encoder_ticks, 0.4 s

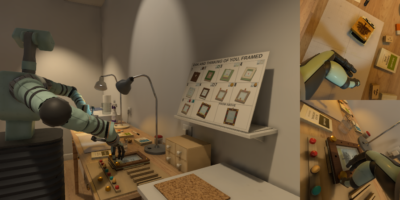R joints 38 75 -60 113 68 -37 22, 427 -260 64, 0 0 -100, 75 66 0, 29, tips 13 19 104, 18 60 105, 3 60 105. L joints 62 67 -87 128 54 -88 -86, 447 241 112, 90 -15 -42, 33 -41 85, 13, tips 10 -16 105, 17 -43 105, 3 -42 105. Torso joints 269. Base. Camera 198 -1168 445, 41 91 -9, 91 -41 -1
2475,2903,1363,3333,2825,1632,2304,29,13,19,104,18,60,105,3,60,105,2751,2813,1059,3509,2662,1044,1071,13,10,-16,105,17,-43,105,3,-42,105,269,0,0,2048

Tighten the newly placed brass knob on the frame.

2466,2881,1357,3305,2812,1646,2289,19,13,22,104,18,56,105,3,58,105,2751,2813,1059,3509,2662,1045,1070,13,10,-16,105,17,-42,105,3,-41,105,269,0,0,2048
